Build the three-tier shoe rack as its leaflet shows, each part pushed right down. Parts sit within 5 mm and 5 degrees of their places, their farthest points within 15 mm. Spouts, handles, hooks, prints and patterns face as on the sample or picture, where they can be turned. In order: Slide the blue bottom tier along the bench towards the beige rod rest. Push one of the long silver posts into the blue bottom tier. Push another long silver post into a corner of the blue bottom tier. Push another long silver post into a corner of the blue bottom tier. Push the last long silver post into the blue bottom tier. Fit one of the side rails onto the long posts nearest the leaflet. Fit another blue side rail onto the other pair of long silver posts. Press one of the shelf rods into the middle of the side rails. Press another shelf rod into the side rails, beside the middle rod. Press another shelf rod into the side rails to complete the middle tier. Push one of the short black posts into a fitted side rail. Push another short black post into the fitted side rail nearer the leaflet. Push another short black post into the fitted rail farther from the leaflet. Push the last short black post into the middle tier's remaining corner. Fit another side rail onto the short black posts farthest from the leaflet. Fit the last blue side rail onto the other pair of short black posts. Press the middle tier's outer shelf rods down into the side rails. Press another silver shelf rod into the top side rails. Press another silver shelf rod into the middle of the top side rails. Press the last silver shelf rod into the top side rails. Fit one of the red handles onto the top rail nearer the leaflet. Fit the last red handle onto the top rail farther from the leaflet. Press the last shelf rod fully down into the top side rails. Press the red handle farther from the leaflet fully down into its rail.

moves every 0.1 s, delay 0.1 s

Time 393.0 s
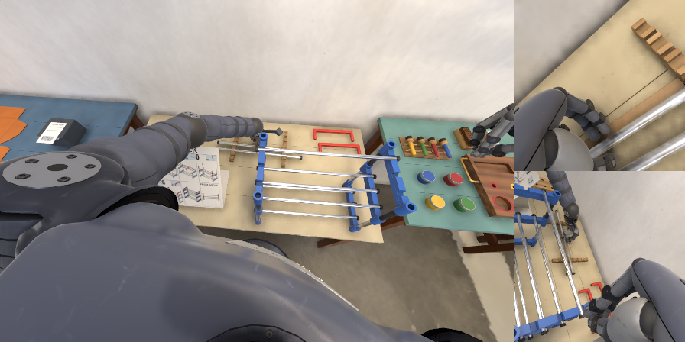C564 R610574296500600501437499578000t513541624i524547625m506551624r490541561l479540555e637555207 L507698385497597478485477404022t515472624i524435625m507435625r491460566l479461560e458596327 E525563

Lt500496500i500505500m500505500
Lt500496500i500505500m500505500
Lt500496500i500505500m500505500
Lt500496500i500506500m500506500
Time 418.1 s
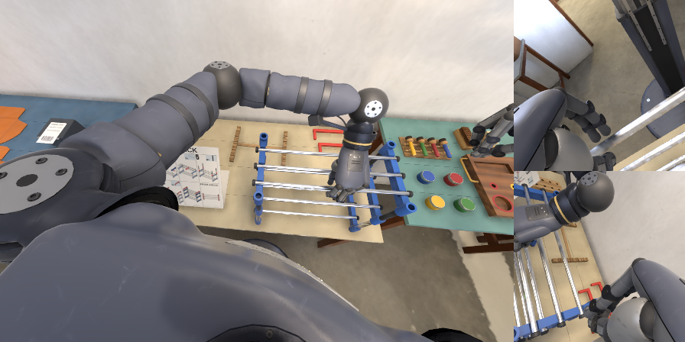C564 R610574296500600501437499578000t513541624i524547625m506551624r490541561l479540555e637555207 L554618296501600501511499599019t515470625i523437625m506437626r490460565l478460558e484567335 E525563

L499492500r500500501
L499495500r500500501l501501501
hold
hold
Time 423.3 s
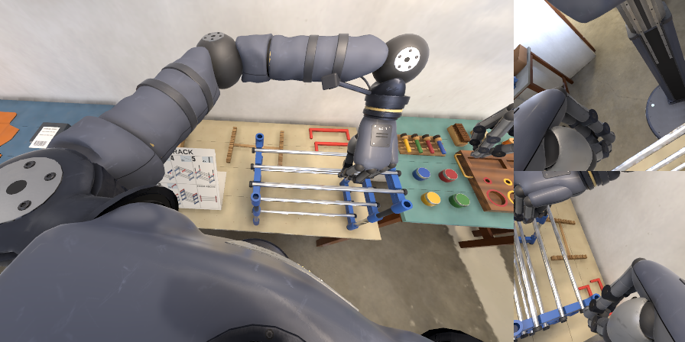C564 R610574296500600501437500578000t513541624i524547625m506551624r490541561l479540555e637555205 L554595296501600500510499599000t517456623i525448626m505453624r490459561l479460555e487556338 E525563

R501500499 Lt499500499 B511499448
B512499441
Ri500502500 B513499435
R500500499 B515499430
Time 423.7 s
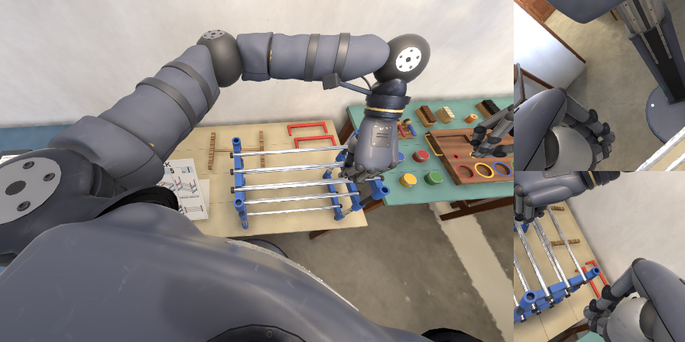C564 R610574296500600501437499578000t513541624i524547625m506551624r490541561l479540555e637555206 L555595296501600500511499599000t517456622i525448626m505453624r490459560l479460555e485556337 E525563

L500500499t499499500m499497501 B516499426
R501500499 B516499423
Lm500498501 B516499420
B517499419
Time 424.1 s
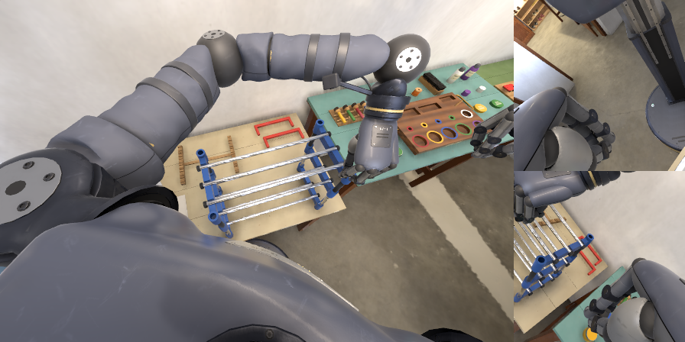C564 R610574296500600501437499578000t513541624i523547625m506551624r490541561l479540555e637555202 L554595295501600500511499599000t516456623i525448626m505451624r490459560l479460555e489556338 E525563

Ri501502500 B517499421
B516499423
B515499426
B515499430
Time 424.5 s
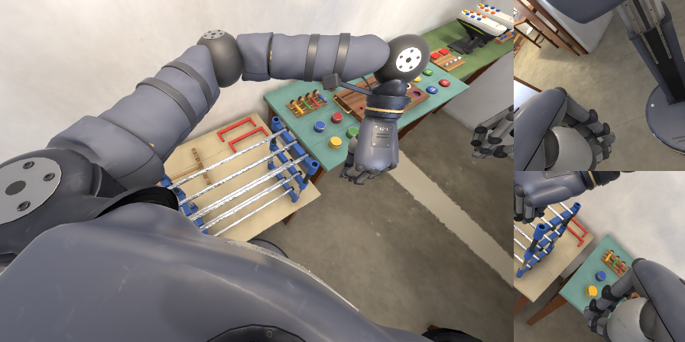C564 R610574296500600501437499578000t513541624i524547625m506551624r490541561l479540555e637555206 L554595296501600500511499599000t516456623i525448626m505451625r490459560l479460555e485556337 E525563

B514499436
Li499503499 B512499442
B510499450
B509499459
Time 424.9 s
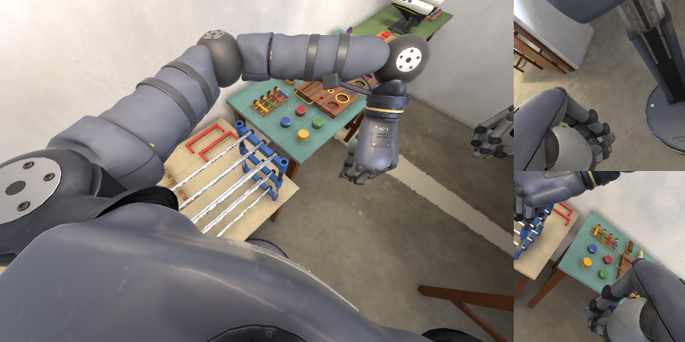C564 R610574296500600501437499578000t513541624i524547625m506551624r490541561l479540555e637555206 L554595296501600500511499599000t516456623i525448626m505451625r490459560l479460555e485556337 E525563

R498500500 B507499468
R498500501 B505499477
Lt500498500m501500500 B502500487
R498499501 L498499501
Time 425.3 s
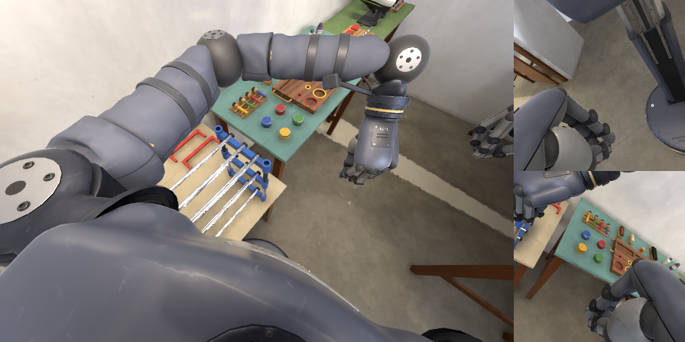C564 R610574296500600501437499578000t513541624i524547625m506551624r490541561l479540555e637555206 L554595296501600500511499599000t516457623i525449626m505451625r490459560l479460555e485556337 E525563

hold
hold
hold
hold
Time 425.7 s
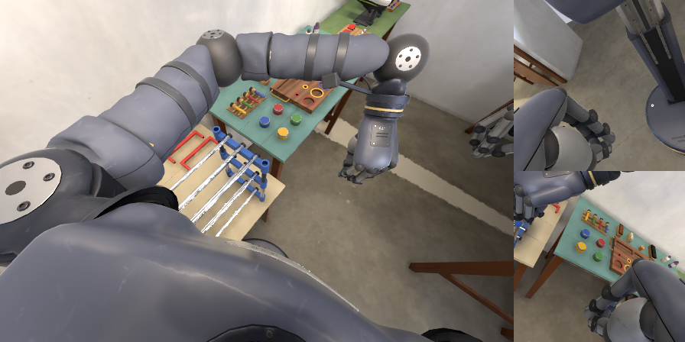C564 R610574296500600501437499578000t513541624i524547625m506551624r490541561l479540555e637555207 L554595296501600500511499599000t516456623i525449626m506451625r490459560l479460555e485556337 E525563

L489500507501491502500
L477500515502482505500t499503500i500499500m500496501r500500501l500500501
L468499521502477507500t499513501i500489501m500486502r500500502l500500502
L465499523502475508500t499521501i500483501m500482501l500500503e454493511
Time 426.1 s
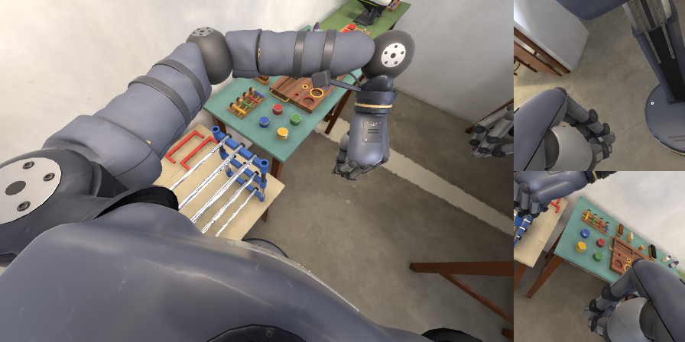C564 R610574296499600501437499578000t513541624i524547625m506551624r490541561l479540555e636555207 L549595299498600502498498600000t516457623i525448626m506450625r490459561l479460555e477555340 E525563

L465500524502474508500t500519500i500481500m500482500r500500502l500500502e454491508
Re500500500 L466500524502474508500t500512500i499488499r500500502l500500502e454493505
L466501523502474508500r500500502e455495502
L466500523501474508500t499501500i499499499r500500502l500501501e455493500
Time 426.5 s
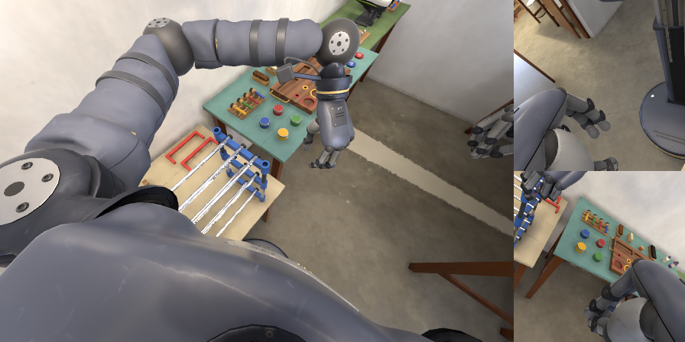C564 R610575296500600501437499578000t513541624i524547625m506551624r490541561l479540555e637555206 L534596310485599502461492592034t516478624i525429626m506429626r490459563l478460558e458553343 E525563

Re500502501 L466499524501474508500
L465500525500474509500r500501501
L466499525500474508500l501501501
L465501523500474508500r500500501
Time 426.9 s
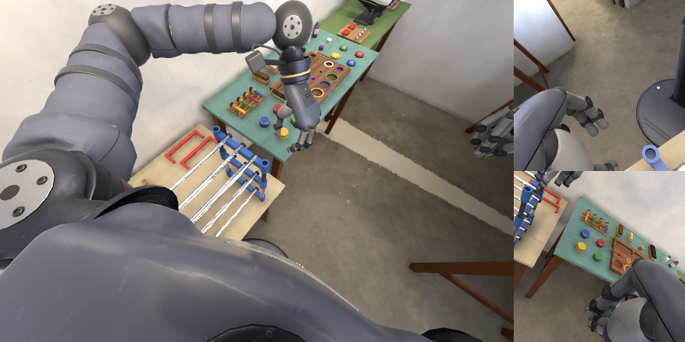C564 R610574296500600501437499578000t513541624i524547625m506551624r490541561l479540555e637555207 L517595321472596493427483566036t515479624i524428625m506428626r490460565l478461559e434548341 E525563

L466500524501474509500
L465500525500474509500
L465500526500474508500
L465500525501474508500
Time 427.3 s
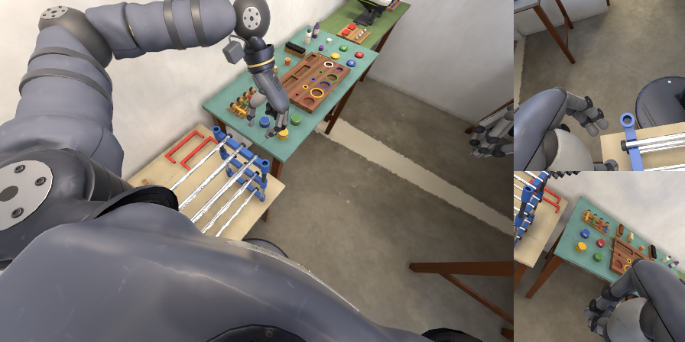C564 R610574296500600501437499578000t513541624i524547625m506551624r490541561l479540555e637555207 L503595330466592483411474537036t515479624i524428625m506428626r490460566l479461560e421547337 E525563

L464500525501474508500
L464500525500473508500
L464501525500473508500
L465502524501474508500e479495484
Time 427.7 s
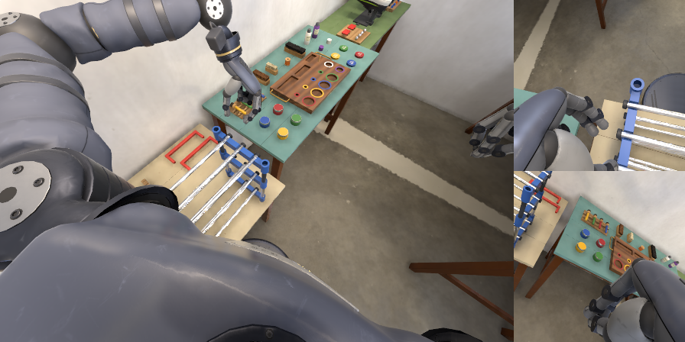C564 R610574296500600501437499578000t513541624i524547625m506551624r490541561l479540555e637555207 L486595342466588467408462494036t515479624i524428625m506428626r490460566l479461560e406546329 E525563

L466505524502474508500
L467508522502474507500
L468513521502474507500
L470516520502474508500
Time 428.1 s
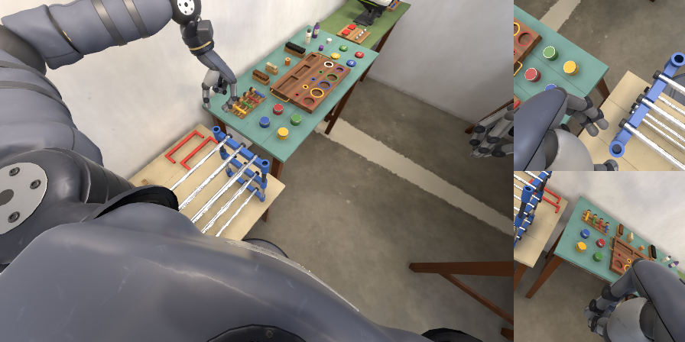C564 R610574296500600501437499578000t513541624i524547625m506551624r490541561l479540555e637555207 L473597351471585457420454463036t515479624i524428625m506428626r490460566l479461560e399546323 E525563

L472521519502474507500
L474526517503474507500
L475530516504474507500
L477534514505474507500
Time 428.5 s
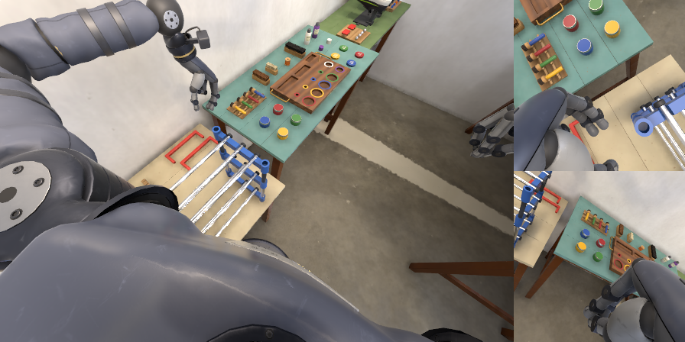C564 R610574296500600501437499578000t513541624i524547625m506551624r490541561l479540555e637555207 L460607360482584449450448431036t515479624i524428625m506428626r490460566l479461560e393548318 E525563

L478539513505474507500
L480542512506474507500
L480544512507474506500e500505500
L480545512507474506500e502505502
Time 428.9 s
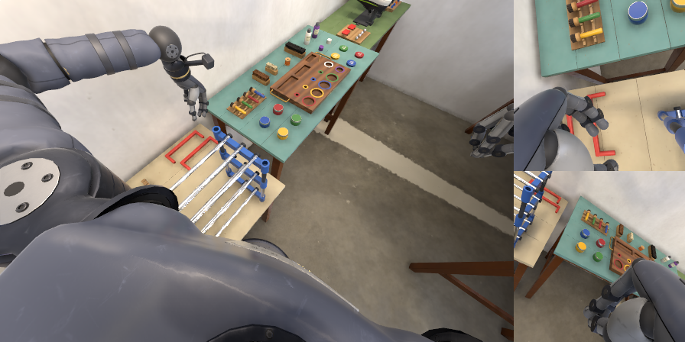C564 R610574296500600501437499578000t513541624i524547625m506551624r490541561l479540555e637555207 L451625366493587451487451414036t515479624i524428625m506428626r490460566l479461560e392551316 E525563

L480545511508474506500e505507505
L480546511509474507500
L480547512510475506500
L479549512511475506500
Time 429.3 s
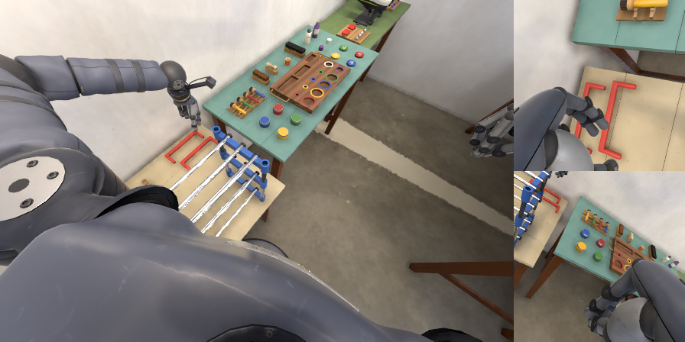C564 R610574296500600501437499578000t513541624i524547625m506551624r490541561l479540555e637555207 L443642371501591459521460411036t515479624i524428625m506428626r490460566l479461560e394553318 E525563

L479550512512476506500
L479552512514476507500
L478553512515477507500
L479553512515478506500
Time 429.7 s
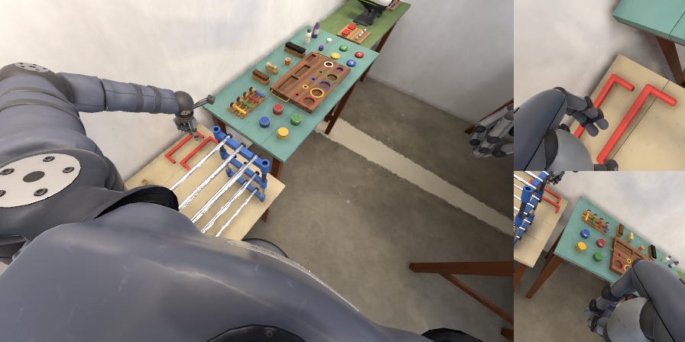C564 R610574296500600501437499578000t513541624i524547625m506551624r490541561l479540555e637555207 L433668378504598480559482421036t515479624i524428625m506428626r490460566l479461560e403566324 E525563

L482545510514481505500e526531509
L487537507512486504500e524527506
L492530505507492503500
L496526502
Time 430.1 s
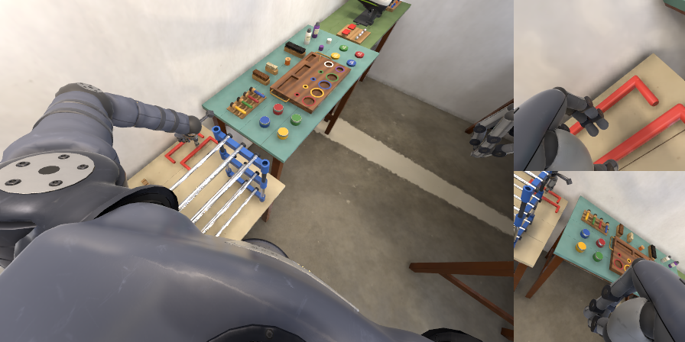C564 R610574296500600501437499578000t513541624i524547625m506551624r490541561l479540555e637555207 L426687382500600499577499436036t515479624i524428625m506428626r490460566l479461560e413578326 E525563

L499515501
hold
hold
hold
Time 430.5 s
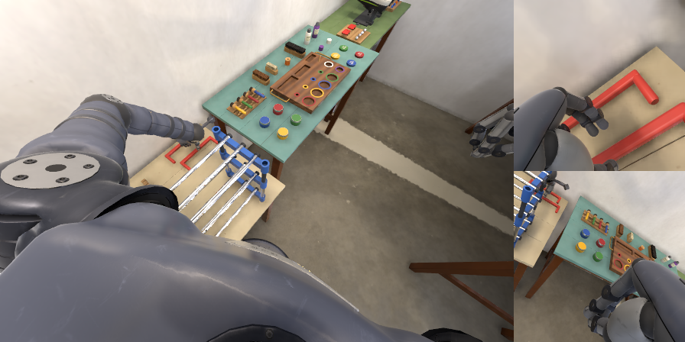C564 R610574296500600501437499578000t513541624i524547625m506551624r490541561l479540555e637555207 L425692383500600500578500437036t515479624i524428625m506428626r490460566l479461560e416581326 E525563

hold
hold
L500500501
hold
Ri501503500
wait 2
L500507500
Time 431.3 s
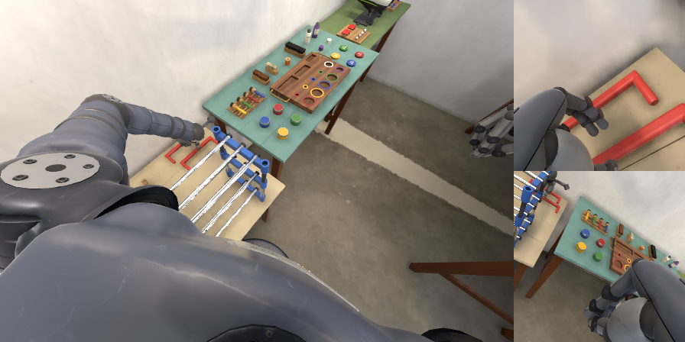C564 R610574296500600501437499578000t513541624i524547625m506551624r490541561l479540555e637555207 L425692383500600500578500437036t515479624i524428625m506428626r490460566l479461560e416581326 E525563

L500514500501500499500
L500516499
L501513500
L500511500
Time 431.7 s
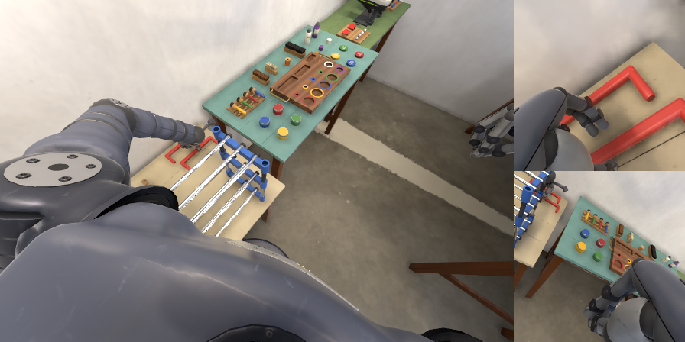C564 R610574296500600501437499578000t513541624i524547625m506551624r490541561l479540555e637555207 L425697383501600500578500437036t515479624i524428625m506428626r490460566l479461560e418585326 E525563

L500510500
L500506499
hold
L500500500
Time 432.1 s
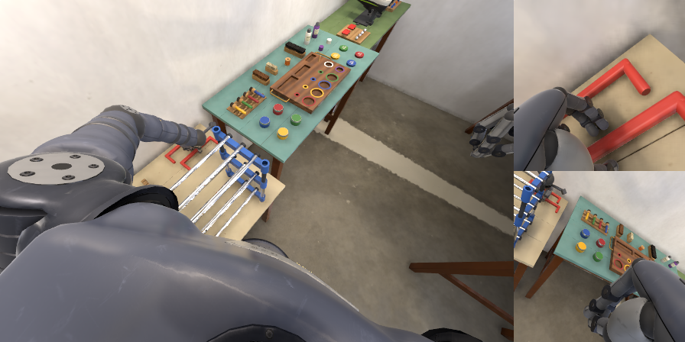C564 R610574296500600501437499578000t513541624i524547625m506551624r490541561l479540555e637555207 L425701383500600501578500437036t515479624i524428625m506428626r490460566l479461560e421588325 E525563

hold
Lt500497500i500504500m500505499
Lt500496500
Li500504500m500505500
Lt500497500i500504500m500504500
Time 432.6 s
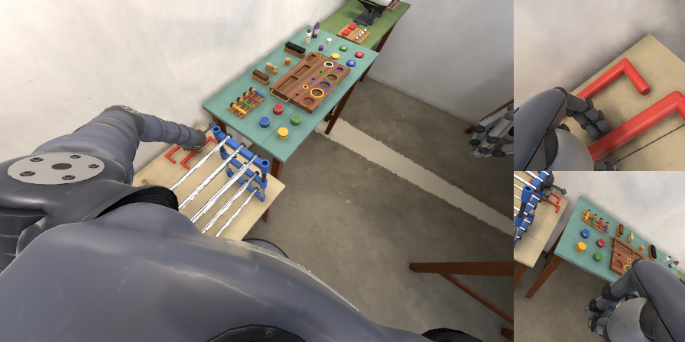C564 R610574296500600501437499578000t513541624i524547625m506551624r490541561l479540555e637555207 L425701383501600501578500437029t515476624i524431625m506432625r490460566l479461560e421588325 E525563

Lt500497500i500504500m500504500
Lt500497500i500504500m500505500
Lt500497500i500504500m500504500
Lt500497500i500504500m500504500
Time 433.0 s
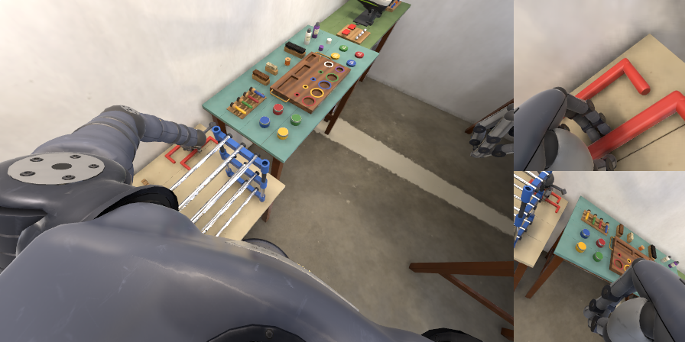C564 R610574296500600501437499578000t513541624i524547625m506551624r490541561l479540555e637555207 L425701383501600501578500437021t515473624i524436625m506437625r490460566l479461560e421588325 E525563

Lt500497500i500505500m500505500
Lt500496500i500505500
Lt500501500i500505500m500499500
Lt500495499i499502499m500502499
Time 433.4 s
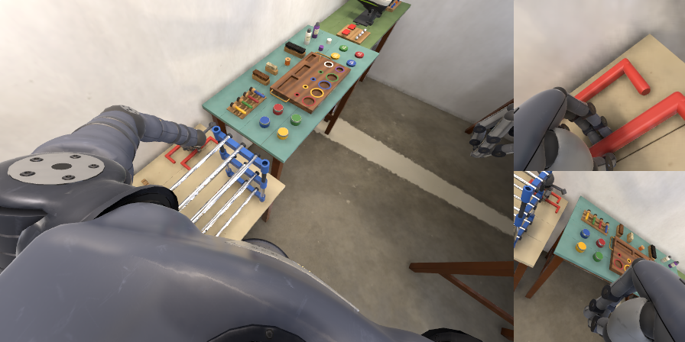C564 R610574296500600501437499578000t513541624i524547625m506551624r490541561l479540555e637555207 L425701383501600501578500437016t515472625i524441626m506441626r490460566l479461560e421588325 E525563

Lt501483495i498506497m500508496r500500497l500499498
Lt503473490i498510495m499512494l501500497
Lt503472489i498513495m499513494r500500497l501500497
Ri500502500 Lm499513494r500500497l501500497
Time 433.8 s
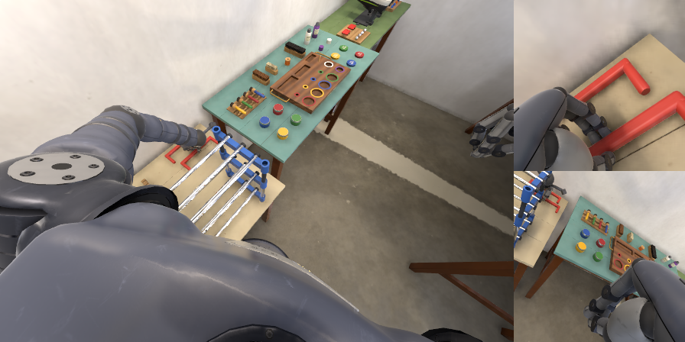C564 R610574296500600501437499578000t513541624i524547625m506551624r490541561l479540555e637555207 L425701383501600501578500437013t515469624i523441625m506441625r490460564l479461557e421588325 E525563

Lt503474490r500500497
Lr500500497l500500498
Ri501502500 Lr500500497l500500498
L500498500
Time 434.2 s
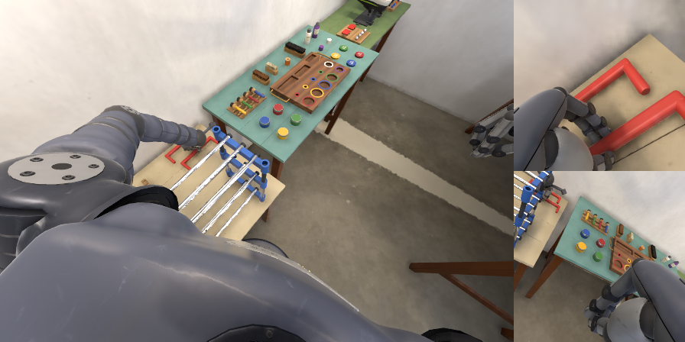C564 R610574296500600501437499578000t513541624i523547625m506551624r490541561l479540555e637555207 L425701383501600501578500437012t515469624i524441625m506442625r491460560l479461554e421588325 E525563

L500486500r500499497l500499498
L500473500500501500500e483477504
L502463499500505500500e477469504
L505457497500509500500r499499499l500499499
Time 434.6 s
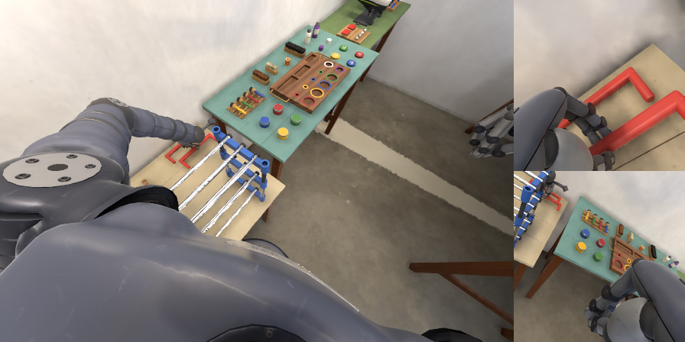C564 R610574296500600501437499578000t513541624i524547625m506551624r490541561l479540555e637555207 L426691383500600501576500435012t515469624i524441625m506441625r491459557l479460552e415580326 E525563

L508449496499513500500
L510443495499516500500
L511439495500518500500r500499499l500499499
L511439495500518500500
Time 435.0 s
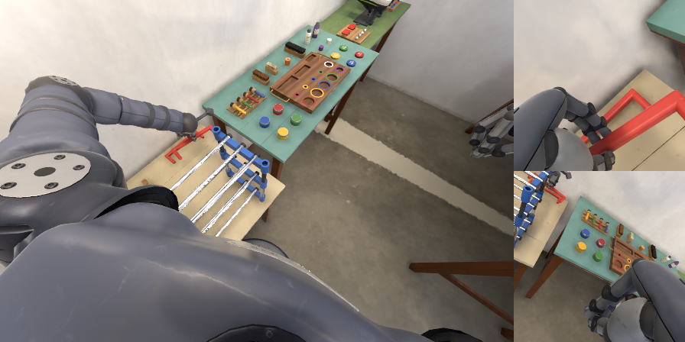C564 R610574296500600501437499578000t513541624i524547625m506551624r490541561l479540555e637555207 L429670381500600500562500422012t515469624i524441625m506442625r490458557l478459551e403568323 E525563

L511439495500518500500
L512439495500518499500
L512439495499518500500
L511439495499518500500
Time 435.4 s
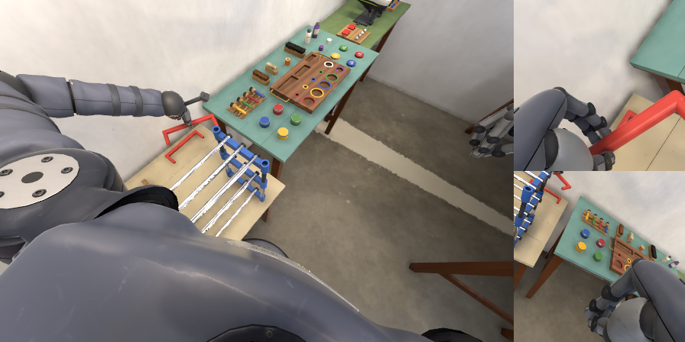C564 R610574296500600501437499578000t513541624i524547625m506551624r490541561l479540555e637555207 L435640379500600500536500407012t515469624i524441625m506442625r490458556l478458551e388553311 E525563

L511439495500518500500
L512440494500519500500
L517442493500521500500
L523446490500523500500
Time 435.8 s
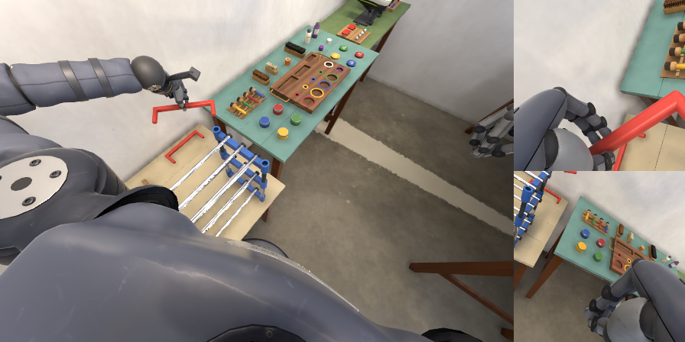C564 R610574296500600501437499578000t513541624i524547625m506551624r490541561l479540555e637555207 L441614376500600501507501400012t515469624i524441625m506442625r490458556l478458551e381548301 E525563

L533454486499523500500
L542463482499521500500
L551476479500519500500
L555488477500518500500
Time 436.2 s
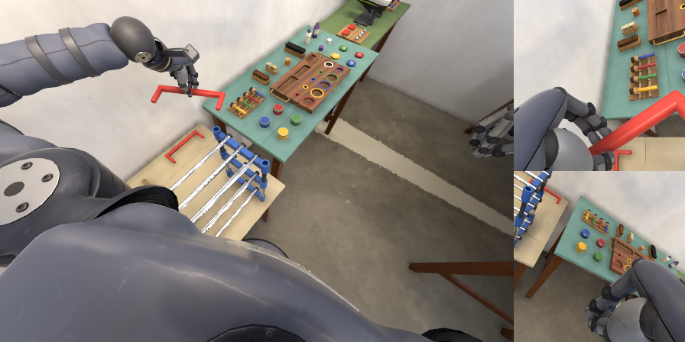C564 R610574296500600501437499578000t513541624i524547625m506551624r490541561l479540555e637555207 L455598370500600501479501402012t515469624i524441625m506442625r490458556l478458551e381547301 E525563

Re501500500 L555496477499518500500e517497527
L552499478499516500500
L542499482500513499500
L531501486500510499500
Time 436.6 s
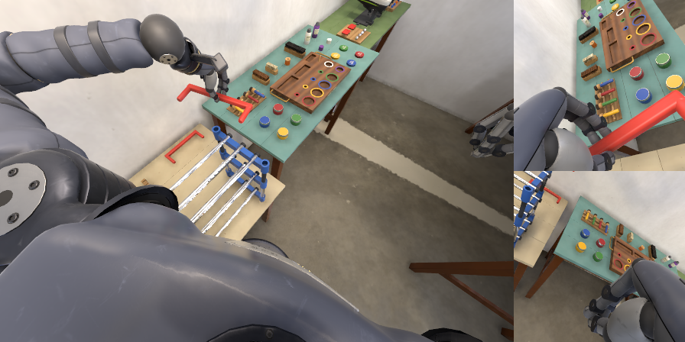C564 R610574296500600501437499578000t513541624i524547625m506551624r490541561l479540555e637555207 L478596359500600500455500411012t515469624i524441625m506442625r490458556l478458551e388546312 E525563

L516500493
L505500498
hold
L499500500
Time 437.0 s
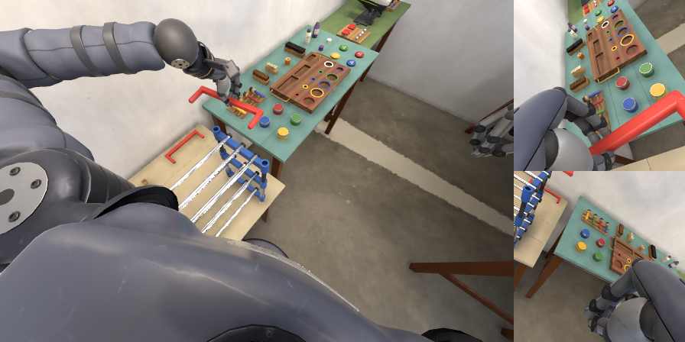C564 R610574296500600501437499578000t513541624i524547625m506551624r490541561l479540555e637555207 L484596357500600500449501414012t515469624i524441625m506442625r490458556l478458551e392546317 E525563

hold
L500500500500501500500t502474490r500499500
B499500503
B497500510
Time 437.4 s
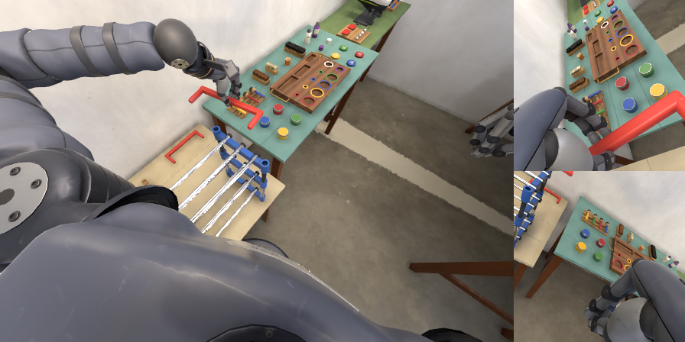C564 R610574296500600501437499578000t513541624i524547625m506551624r490541561l479540555e637555207 L484596357500600500449500414012t515469624i523441625m506441625r490457556l478458551e392546316 E525563

B494500522
L498499499 B490500534
R497499500 B487499545
L497499498500499500500 B485499554
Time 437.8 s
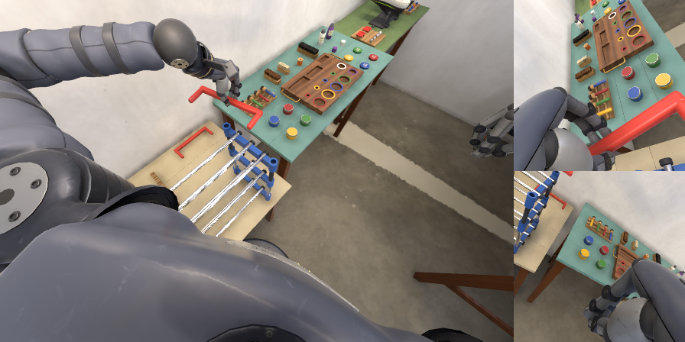C564 R610574296499600501437499578000t513541624i524547625m506551624r490541561l479540555e637555207 L484596357500600500449500414012t515469624i523441625m506441625r490457556l478458551e392546316 E525563

B482499561
B480499567
B479499573
L499499499 B478498576
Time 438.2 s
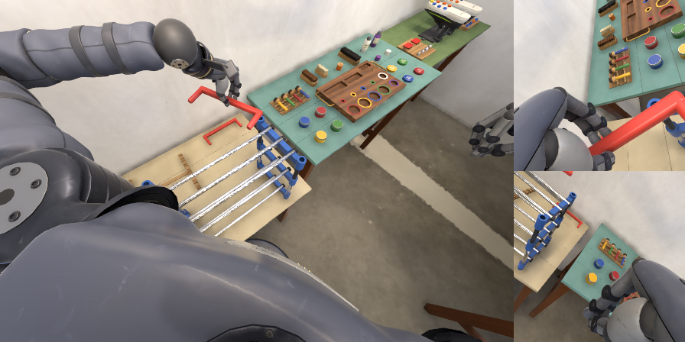C564 R610574296500600500437499578000t513541624i524547625m506551624r490541561l479540555e637555204 L484596357500600500449500414012t515469624i523441625m506441625r490457556l478458551e395546320 E525563

R499499500 B477498578
B478498577
B479498574
B479498570
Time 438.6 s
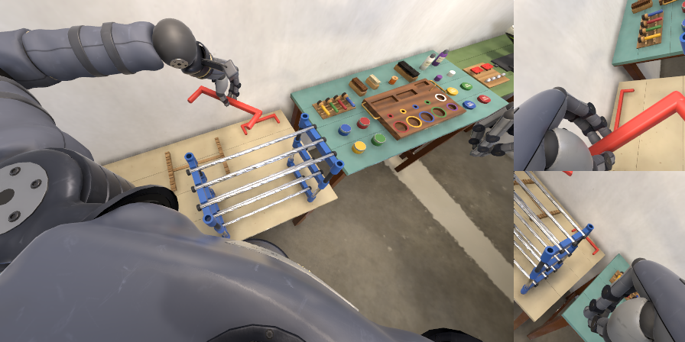C564 R610574297500600500437499578000t513541624i524547625m506551624r490541561l479540555e637555204 L484596357500600500449500414012t515469624i523441625m506441625r490457556l478458551e396546320 E525563

B480499565
B483499558
R501500499 B486499551
B488499542
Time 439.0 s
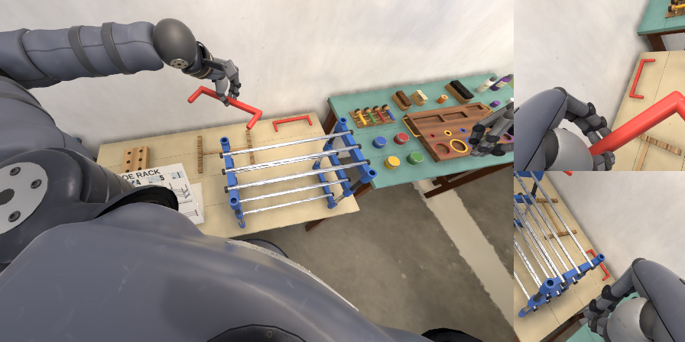C564 R610574297500600501437499578000t513541624i524547625m506551624r490541561l479540555e637555208 L484596357500600500449500414012t515469624i523441625m506441625r490457556l478458551e392546317 E525563

L502500501 B491499531
R502501499 B494499520
L502500500
L503500500
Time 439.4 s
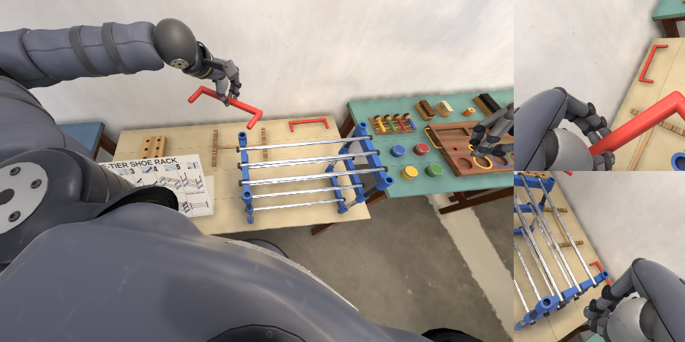C564 R610574296500600501437500578000t513541624i524547625m506551624r490541561l479540555e637555207 L484596357500600500449500414012t515469624i523441625m506441625r490457556l478458551e393546317 E525563

hold
hold
hold
R499499499
